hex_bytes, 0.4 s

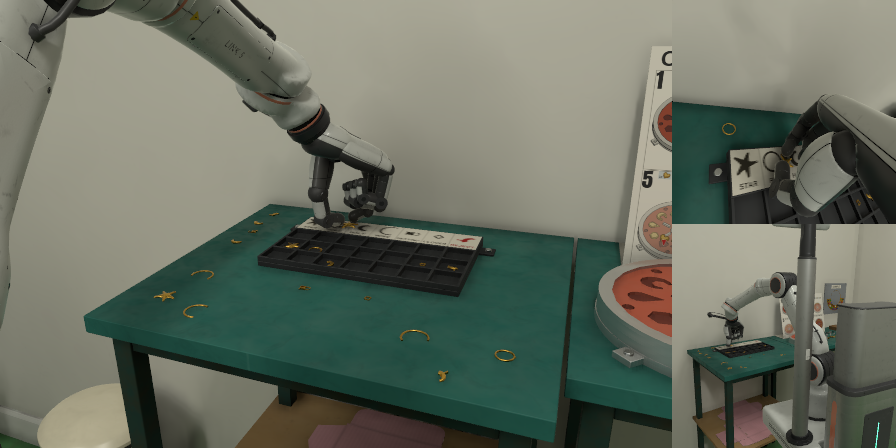R 12 330 902, -2 100 6, 85 -2 52, 1, tips 24 50 154, 26 81 156, 9 62 96, -14 59 85, -31 57 77. Base. Camera 1198, -1 34 94, 100 2 0

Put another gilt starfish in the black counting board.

93154381881581169FFF5800800800800800800800800800800800800800800800800800800
